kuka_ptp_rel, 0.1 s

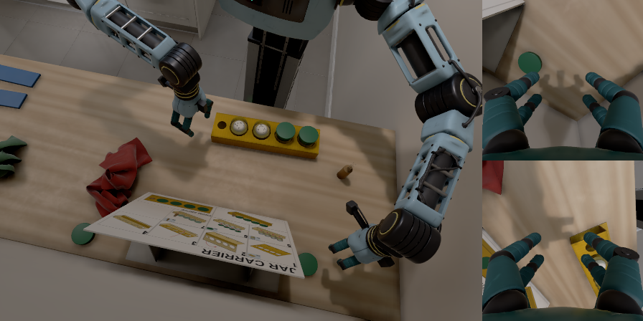R joints 84 37 -97 116 -99 83 90, 387 -86 988, -1 0 -100, -98 18 1, 57, tips 18 -37 131, 19 36 131, -19 36 131, -19 -37 131. L joints 63 55 -60 71 73 -91 -29, 541 416 988, 0 0 -100, -76 65 0, 62, tips 19 39 131, 19 -40 131, -19 -40 131, -19 39 131. Torso joints 791. Base. Camera 710 174 1648, -37 -12 -92, -40 91 4

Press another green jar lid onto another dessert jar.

R: PTP_REL {A1 0.01, A2 0.07, A3 0.00, A4 0.10, A5 -0.02, A6 -0.01, A7 0.03}
R: GRIP(57.0)
L: PTP_REL {A1 -0.02, A2 0.07, A3 0.01, A4 0.15, A5 0.01, A6 -0.02, A7 0.08}
L: GRIP(61.8)
SET_base({forward 4.7, left 8.1, turn_left -1.70})
